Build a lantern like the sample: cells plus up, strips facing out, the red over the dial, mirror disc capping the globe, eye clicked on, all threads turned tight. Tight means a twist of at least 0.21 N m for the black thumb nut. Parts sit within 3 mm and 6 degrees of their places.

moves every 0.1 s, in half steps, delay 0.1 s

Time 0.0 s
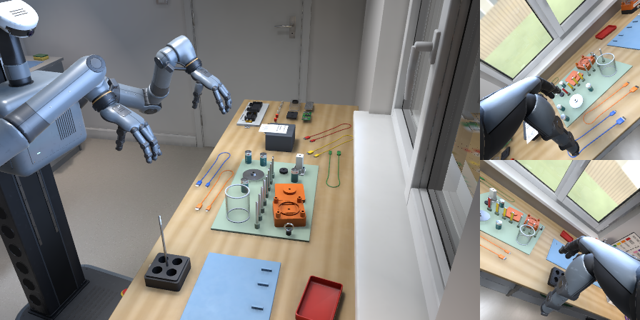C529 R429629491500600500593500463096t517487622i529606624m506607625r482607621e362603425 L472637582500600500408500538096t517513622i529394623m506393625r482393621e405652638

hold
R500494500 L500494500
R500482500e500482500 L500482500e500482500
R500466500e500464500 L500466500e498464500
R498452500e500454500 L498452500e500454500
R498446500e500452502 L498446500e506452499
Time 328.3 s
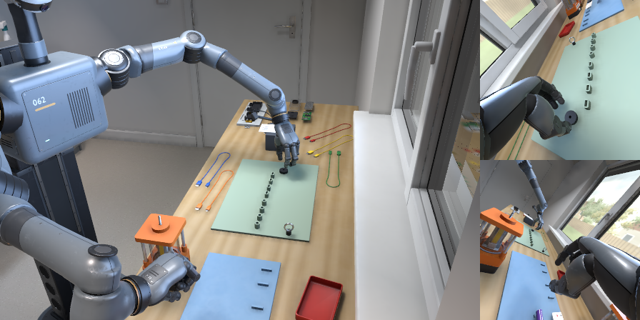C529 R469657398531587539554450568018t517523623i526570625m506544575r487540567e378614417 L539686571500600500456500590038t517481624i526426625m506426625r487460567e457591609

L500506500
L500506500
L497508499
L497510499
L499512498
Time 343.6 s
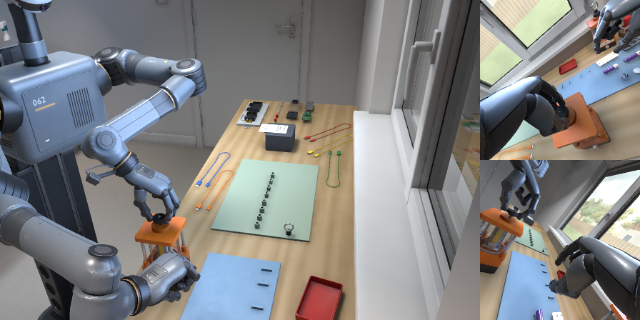C529 R469657398531587539554450568018t517523623i526570625m506544575r487540567e378614417 L449652447502600499400502507024t517473624i525432624m506433625r486457556e463594530

L500502500
L500504500
L500504500
L500504500
L498504501
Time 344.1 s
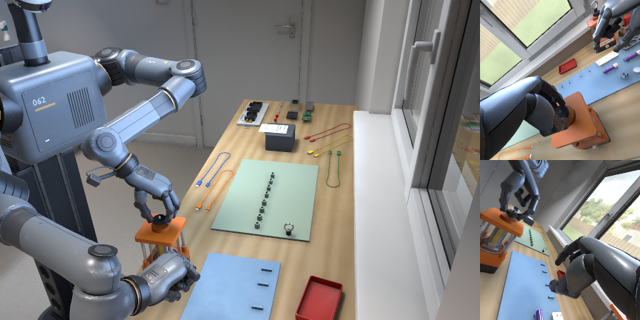C529 R469657398531587539554450568018t517523623i526570625m506544575r487540567e378614417 L449653447502600499400502507024t517473624i525432624m506433625r486457556e463595530

hold
L498504501
hold
L500506500
hold
hold
L500504500
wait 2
L500500500
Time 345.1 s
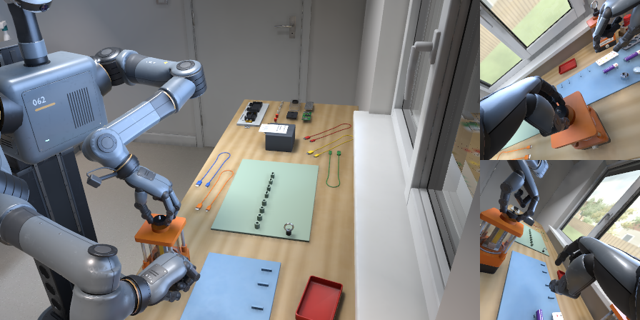C529 R469657398531587539554450568018t517523623i526570625m506544575r487540567e378614417 L449653447502600499400502507024t517473624i525432624m506433625r486457556e463595530

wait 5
Rt500496501i501506501m500500502
Rt499480502i502523499m500507517r500500509
Rt499462497i504540493m500535537r499515534
Rt500452487i505545486m500565535r496557546
Rt501460482i504537483m500576515r493585528
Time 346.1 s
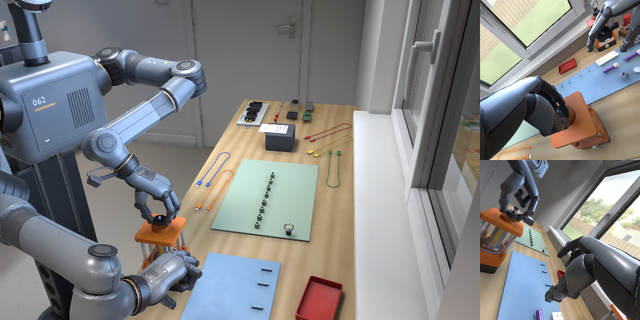C529 R469657398531587539554450568067t516496624i529600622m506560604r487544589e378614417 L449653447502600499400502507024t517473624i525432624m506433625r486457556e463595530

Rt501475484m500553498r494571506
Rt500486490i501510493
Rm500511495r499515492
Rt500497496
Rt500501500i500500501m500502500r500503499
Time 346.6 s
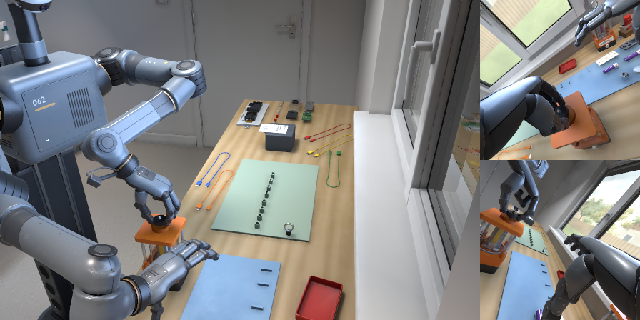C529 R469657398531587539554450568096t517464607i532629607m506629609r480627606e378614417 L449653447502600499400502507024t517473624i525432624m506433625r486457556e463595530

R497498504502502504500t500508507i499494505m500494506r501494506 L500500500500514500500
R493496508505508511500t500512509i499488510m500488510r501489509 L500502500500534500500
R484502517510516522500i498486510m500488509r501488509 L498502501500560500500
R474512528518524533500t500504503i499494505m500494504r501495504 L499502503498582501500
R466524536525530541500i499495503m500495503r500496503 L499502503499598503500
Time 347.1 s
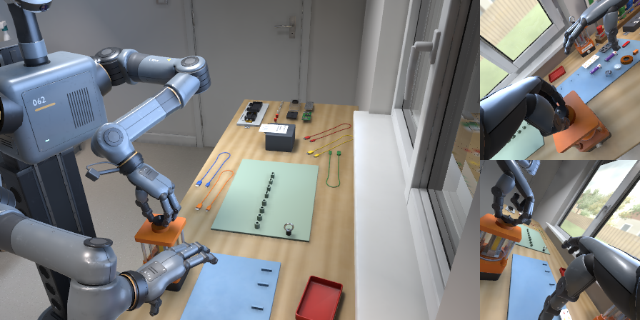C529 R467658401524588542565454560096t517474615i530617617m506619618r481619614e371618414 L449653447502600499408502538024t517473624i525432624m506433625r486457556e466594536

R464530540530534543500m500497502r500497502 L499502503501602502500e524480586
R462536541534534543500t500501500 L499502503498602501500
R459538540538534542500t500502500e435516489 L499502503499602503500e508474563
R462536536537532535500t500504501 L499502503499596503500t500490497i500506498
R467532529532528529500t500502501i500498501m500499501 L500504504499582503500e497456517
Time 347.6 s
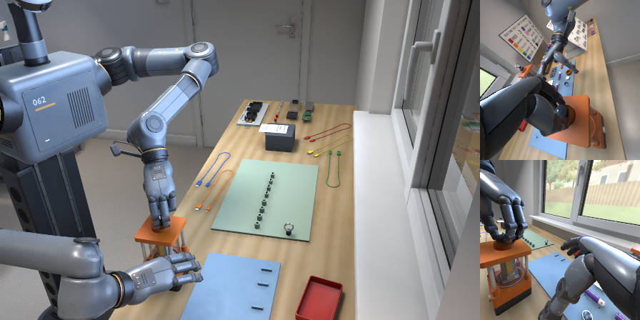C529 R456666412506578562593474524096t517477616i530614618m506615620r481615616e352625409 L449653447500600499475501597024t518473624i525432624m506433625r486457556e471589556

R471530527530526525500t500499500i500500501 L502504504499572503500
R473530527530522521500t500502501i500499500m500499500 L503502501500568500500t500492498m500505498
R472530525529520519500t500506502i500498501m500499500 L503502501500566500500
R476528523527520518500t500502501i500500499m500501500 L503502501500564500500e500520478
R478528519523518515500i500501500m500501500 L503502501501574502500
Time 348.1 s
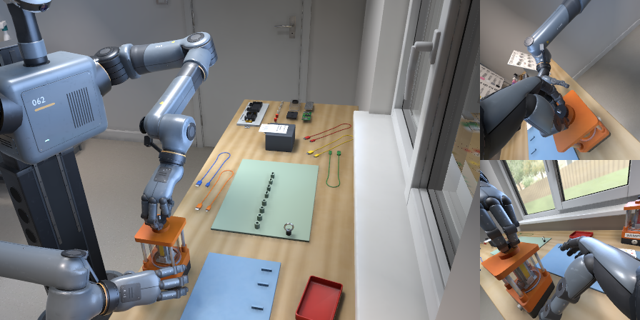C529 R448674420507559580600492498096t517481618i530613619m506614620r481615616e340629409 L449654447499600498540502592024t517473623i525432624m506433624r486457556e470581556

R483524515519514511500t500498499 L503502501503586501500
R490518512512508505500 L503502501501596502500
R497508504505504502500 L504502498500600500500e476542414
L504502498500602500500
L504502498502602499500
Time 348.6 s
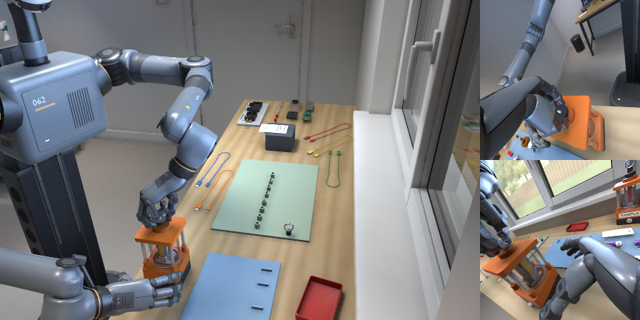C529 R445678423511550586599500488096t517479617i530614619m506615620r481615616e335631411 L450654447497600499595503532024t517473623i525432624m506433624r486457556e468595541

L504502498502602499500e440506394
L504500498501604497500
L504500498501590497500t500496499i500503499m500503499
L504500498503570496500t500501500i500501500m500501500
L504500500503546496500i500499500m500499500
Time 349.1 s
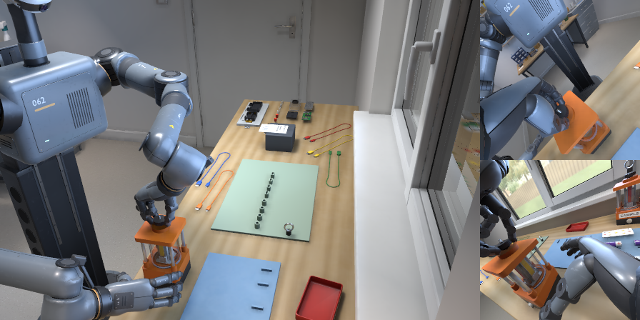C529 R445678423510550586599500488096t517479617i530614619m506615620r481615616e335632411 L449654447497600501585503448025t517473623i526431624m506432624r486457556e453597516

R501500502 Lt500502500i500499500m500498500
L504500500t500502500i500498500m500498500
L503500501499500498500t500502500i500498500m500498500
Lt500502500i500498500
Li500499500
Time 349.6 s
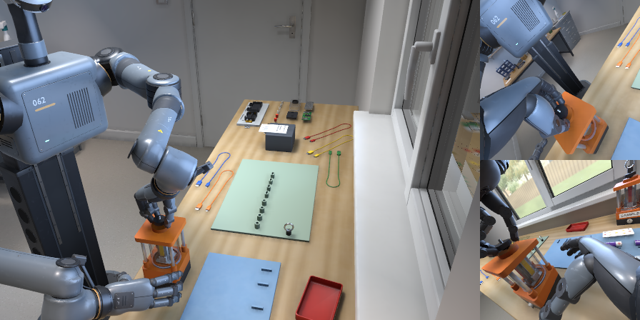C529 R445678423510550586599500488096t517479617i530614619m506615620r481615616e335632411 L450654447499600502577502436031t517476623i526428624m506429625r486457556e448597511

Li500501500
R501502506 L500500500500488500500i500502500m500500499e506494504
R502508517 L501500502500466500500
R504516527 L501498502499438498500
R506518535e503504505 L499498503497412499500i500501500e564498578
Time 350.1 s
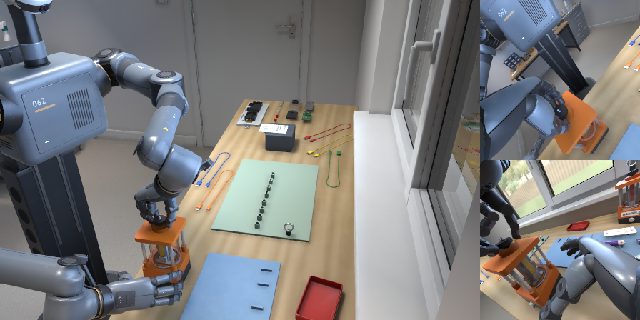C529 R445679425510550586599500488096t517479617i530614619m506615620r481615616e334632411 L450654447499600502587502450032t517476623i526429624m506428624r486457556e451597513

R507522541e503504505 L500500504497396499500
R507522541 L498500505498392501500i500502500m500500501
R506522539500498500500 L496500502498390501500e553484610
R503522539 L497498499498390501500i500502499m500501500
R503520534 L498496501498396501500e526452590
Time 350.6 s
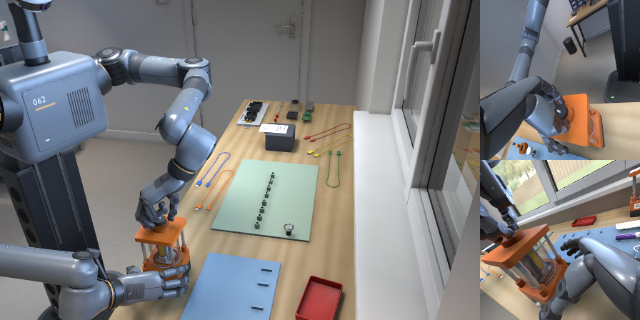C529 R447685436509550586599500489096t517479617i530614619m506615620r481615616e335634412 L450654447500600501591500542031t517477623i526430624m506428624r486457556e467595538

R501516526 L498498501497408499500e510428562
R503510521t500501501i500497502m500498501r500499501 L498498501499416498500
R502506513t500507504i499491504m500492504r501494504 L498498501498426501500e487412520
Rt500511505i499487505m500488504r501489505 L500498500498436501500
Rt500512505i499487504m500488503r501488504 L500498500500440500500e490460507
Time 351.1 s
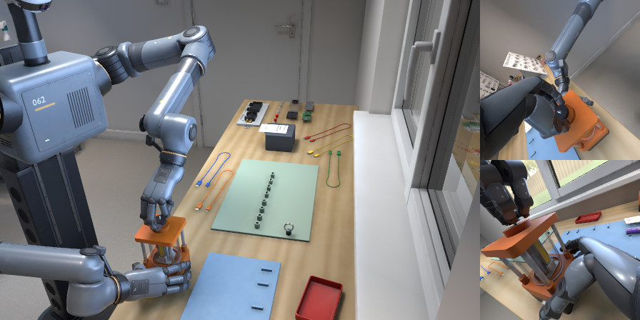C529 R448688441509550586599500489096t517482620i529609622m506611623r482612618e335637414 L449653447499600500534500594031t517477623i526430624m506429624r486457556e469576552

Rt500510503m500489501r501488502 L496500502500440500500i500501500
Rt500497498i500496501m500494500r501489500 L496500502500432500500
Rt500505502i499493502m500498501r501494500 L500498500499422498500
Rt500518504i499486503m500496501r500499500 L503498496499412498500
Rt500532505i499482503m500493501r500497501 L500498496499402498500i500501500
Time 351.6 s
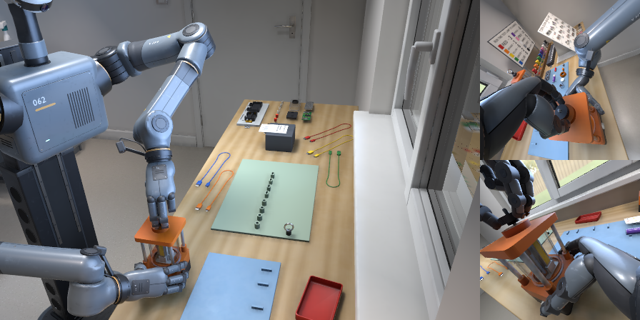C529 R448688441509550586599500489096t517485621i529601624m506600625r483598621e336637414 L449653447500600501471499596031t517477623i526430624m506429624r486457556e468574553

Rt500536504i499481502m500492500 L499498498499394498500e486508434
Ri499479502m500491500 L499500498499392498500
Rt500531503 L501498497502390499500i500499500e467504409
Rm500490500r500495501 L502500499502390499500
L502498499502390499500
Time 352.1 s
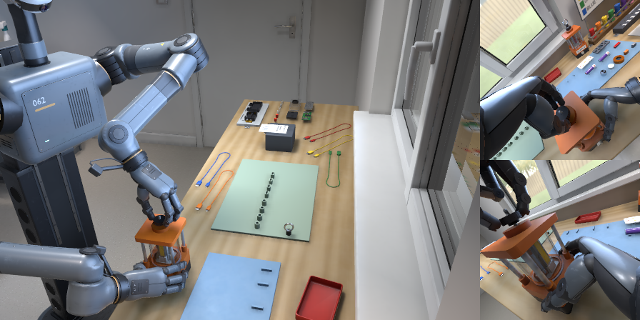C529 R448688441509550586599501489094t518490622i529601624m506601625r483599621e335636413 L449653447499600499402500519032t517477623i526430624m506429624r486457556e463579532

L500500500502390499500t500499500e456526419
L500500500504400498500e449500427
L500502500504422498500t501498500e450478442
Rt499530503i499479503 L500500500502448499500t501498500e462474463
R501502502 L500498500501476502500
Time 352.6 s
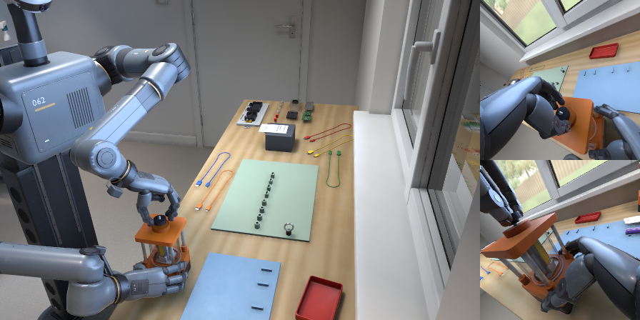C529 R448688441509550586599500489094t518491622i529601624m506601625r483599621e335636413 L449653447501600500416500446032t516478623i526430624m506429624r486457556e453580518

L500500500501494502500t501497499
hold
hold
Rt498529503 Le497494499
L501498502t500501501i500500501m500501501r500503511e495486498
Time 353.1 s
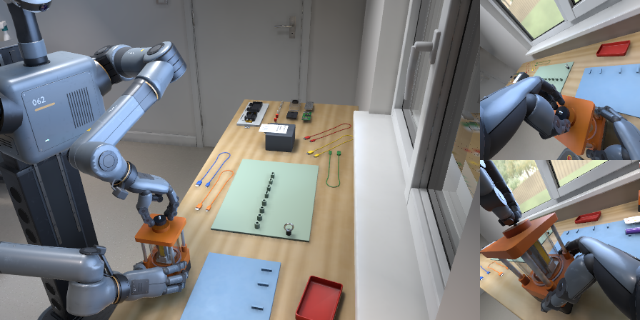C529 R448688441509550586599501489094t518490622i529601624m506601625r483599621e335636413 L449653447500600500419500441031t517477623i526430624m506429624r486457556e451579515

L499498503t500502501i499506501m500504501e496486502
Li499508501
Li500505500m500505500
Li500500499m500506500
Lt500490498i500505498m500504498r500499499
